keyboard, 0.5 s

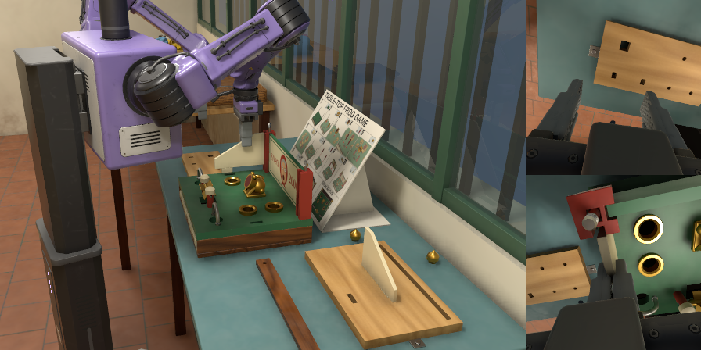R -46 487 1421, 0 100 0, 26 0 -97, 7. L -205 482 1699, 0 100 0, 32 0 -95, 69. Base. Camera 653, 0 38 92, 100 0 0

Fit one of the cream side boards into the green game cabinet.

R> d6 f7 w2 x7
